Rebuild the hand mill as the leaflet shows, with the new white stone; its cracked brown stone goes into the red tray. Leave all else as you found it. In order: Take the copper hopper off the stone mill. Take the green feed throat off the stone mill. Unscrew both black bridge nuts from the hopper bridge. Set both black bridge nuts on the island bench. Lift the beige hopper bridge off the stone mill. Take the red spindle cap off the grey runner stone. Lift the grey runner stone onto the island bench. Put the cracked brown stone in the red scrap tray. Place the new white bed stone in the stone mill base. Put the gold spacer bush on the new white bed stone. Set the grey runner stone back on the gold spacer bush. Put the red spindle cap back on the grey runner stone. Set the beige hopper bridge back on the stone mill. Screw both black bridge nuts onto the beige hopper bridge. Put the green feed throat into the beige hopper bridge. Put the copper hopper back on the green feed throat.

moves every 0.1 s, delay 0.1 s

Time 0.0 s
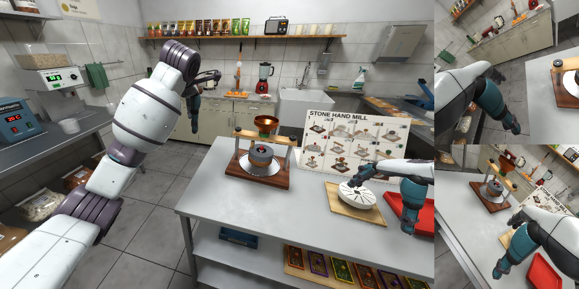C532 R604587320500600500484500599119t521486652i530630654m506630655e625447222 L473564397500600500515500401119t521513652i530370654m506370654e420586309 E492532

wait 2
Li501500500m501500500
Li503500500m502500500
Lm503500500
Li502499500
hold
Li501500500
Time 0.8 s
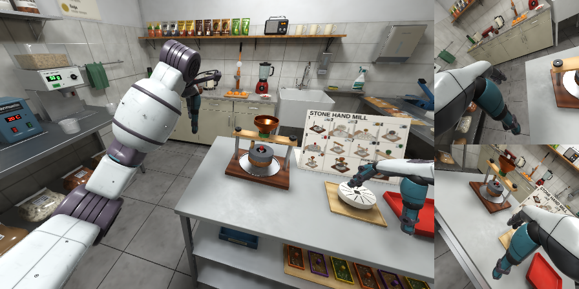C532 R604587320500600500484500599119t521486652i530630654m506630655e625447222 L473564397500600500515500401119t521514652i533370653m509370654e420586309 E492532

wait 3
Ri501500500m501500500
Ri503500500m502500500
Rm503500500
Ri502501500
hold
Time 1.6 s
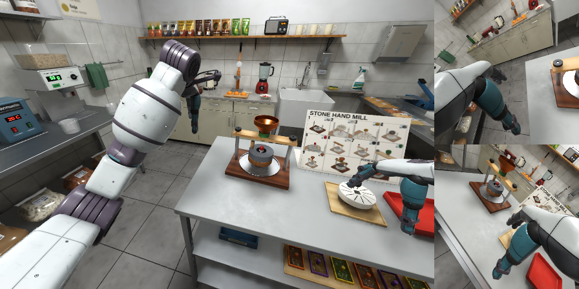C532 R604587320500600500484500599119t521486652i533630654m509630655e625447222 L473564397500600500515500401119t521514652i534370654m509370654e420586309 E492532

Ri501500500
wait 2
R500497500 L500497500
R500491500e502494497 L500490500e507495499
R500484500501500500500e506488496 L500481499501500500500e511488497
R500477500e505481496 L501473499e511481496
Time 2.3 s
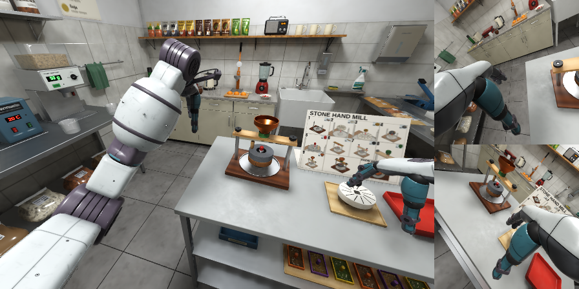C532 R604586320500600500484500599119t521486652i534630654m509630655e625447222 L473563397500600500516500401119t521514652i534370654m509370654e421586309 E492532

R500473499e500476495 L500471499e511477497
R500471500e497475495 L500470499e510475497
R500475500501500500500e500478497 L500475500501500500500e507477496
R500478500e504480498 L500478500e505478494
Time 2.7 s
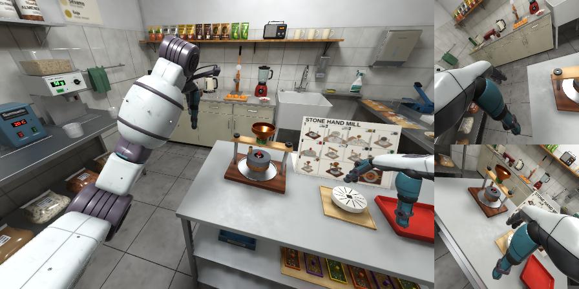C532 R603585324500600501485499599119t521486652i534630654m509630655e625448223 L472560401500600501515501401119t521514652i534370654m509370654e425586312 E492532

R500479500e507482498 L500478500e505477493
R501479500e508482498 L501478499e506476492
R500479500e508482499 L500478499e506476491
R500480500e508482499 L500479500e507475490
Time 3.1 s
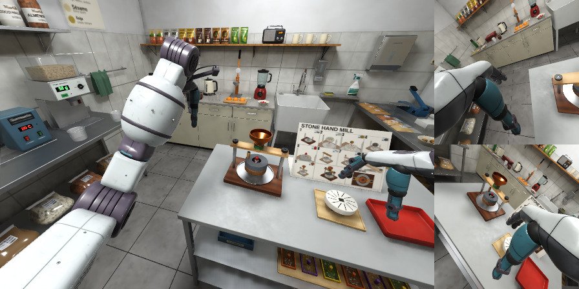C532 R602587329500600502484498599119t521486652i534630654m509630655e626450227 L472561406500600502515502401119t521514652i534370654m509370654e427587314 E492532

R500481500e508483499 L500481500e507476489
R500482500e508484500 L500485500e508478488
R500487500499500500500e511487502 L500490501e508480486
R500494500e514495504 L500499502499500500500e509486485
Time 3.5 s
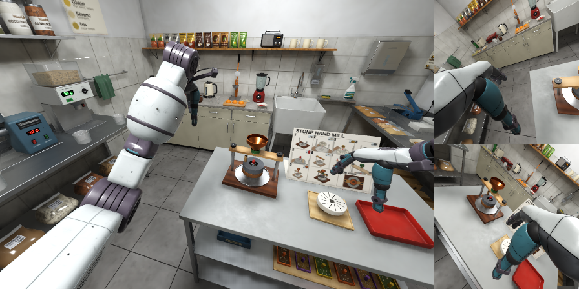C532 R601589337500600502484498599119t521486652i534630654m509630655e628454235 L470564414500600501515501401119t521514652i534370654m509370654e429588318 E492532

R500502500499500500500e510501505 L500509502498500500500e508498491
R500504500499500500500e504503503
Re499501500 L499504501
hold
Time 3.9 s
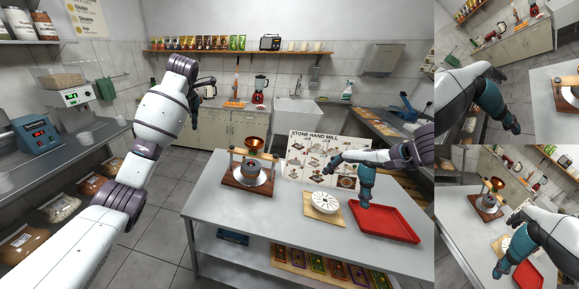C532 R600596343500600500485500599119t521486652i534630654m509630655e631459244 L469573420501600499515499401119t521514652i534370654m509370654e431592319 E492532

R499497499
B501500499
B506502491
B516506478
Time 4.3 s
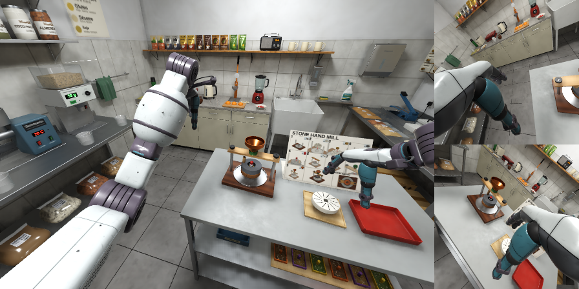C532 R600594343500600501485499599119t521486652i534630654m509630655e631458243 L469571420500600500515500401119t521514652i534370654m509370654e431591319 E492532

B527510463
B537513451
B544515440
B550516433
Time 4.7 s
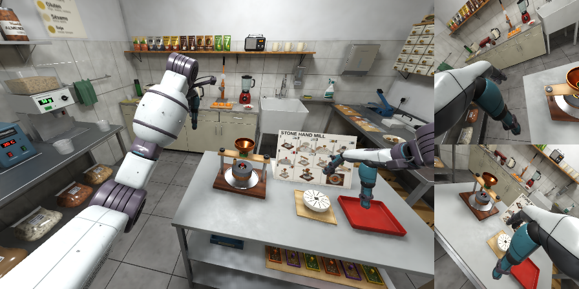C532 R600594343500600501485499599119t521486652i534630654m509630655e631459243 L469571420500600500515500401119t521514652i534370654m509370654e430591320 E492532

B553516429
B553516428
B551516430
B547515436
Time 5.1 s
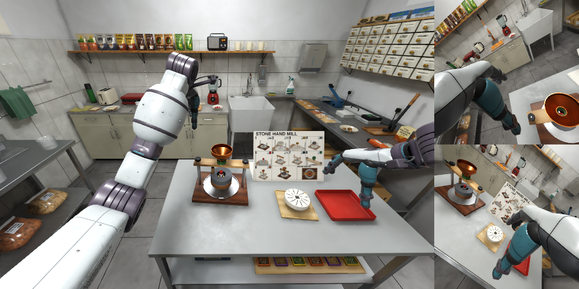C532 R600594343500600501485499599119t521486652i534630654m509630655e632458242 L469571420500600500515500401119t521514652i534370654m509370654e431591319 E492532

B541513444
B533511455
B523508469
B512504484
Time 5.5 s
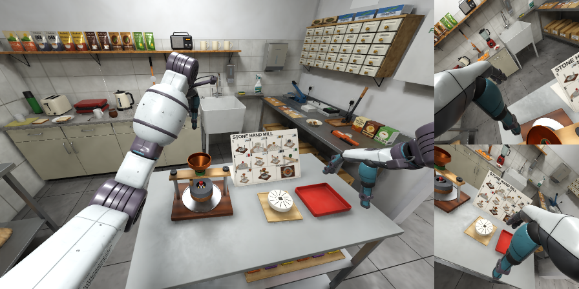C533 R600594343500600501484499599119t521486652i534630654m509630655e632458241 L469571420500600499515499401119t521514652i534370654m509370654e431590318 E492532

hold
hold
hold
hold
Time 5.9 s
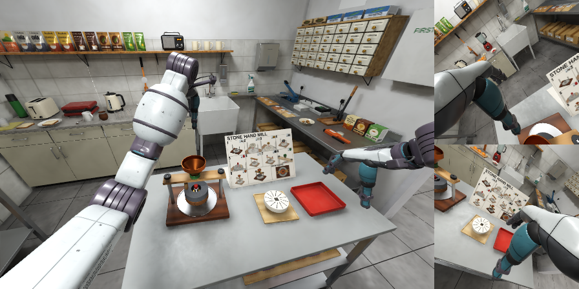C532 R600594343500600501485499599119t521486652i534630654m509630655e631458242 L469571420500600500515500401119t521514652i534370654m509370654e431591319 E492532

hold
hold
hold
hold
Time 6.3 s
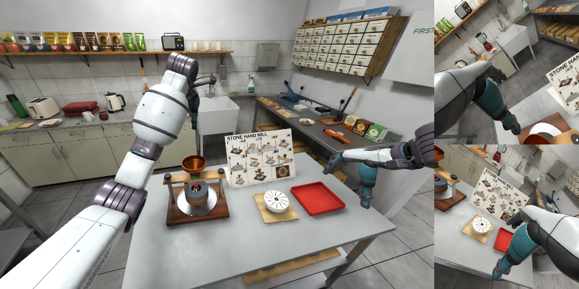C532 R600594343500600501485499599119t521486652i534630654m509630655e631458242 L469571420500600500515500401119t521514652i534370654m509370654e431591319 E492532

hold
hold
E505507
E519526
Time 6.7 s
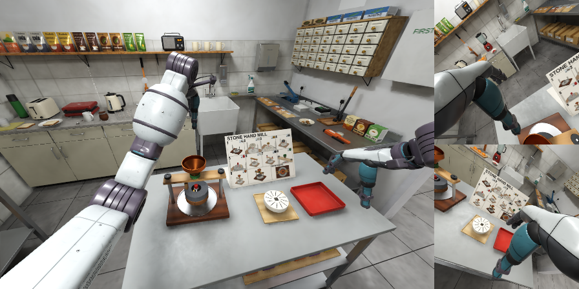C532 R600594343500600501485499599119t521486652i534630654m509630655e631458243 L469571420500600500515500401119t521514652i534370654m509370654e431591319 E492532

E533546
E537551
E527536
hold
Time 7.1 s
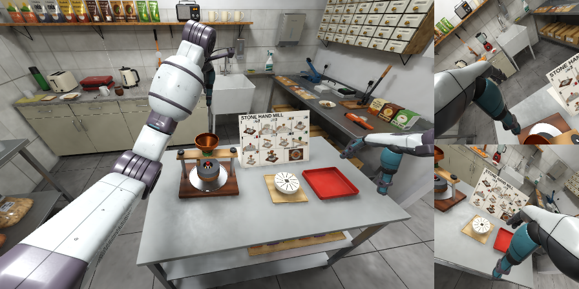C541 R612591333500600501495499600119t521486652i534630654m509630655e632455229 L490567423500600500505500400119t521514652i534370654m509370654e441587327 E498540

hold
hold
hold
hold
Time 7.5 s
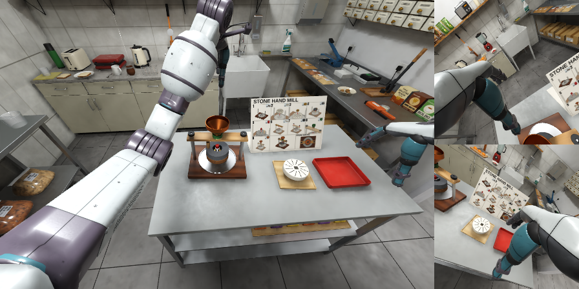C545 R617589328500600501500499600119t521486652i534630654m509630655e632453223 L500566424500600500500500400119t521514652i534370654m509370654e446586331 E501544

hold
L498506490500502500500t500498501i500502501m500502500e487506497
L497515480500505500500t500497501i500503501e473513494
L495523470500508500500t500499500i500501500m500501500e458517491
L494528462500510500500e446515489
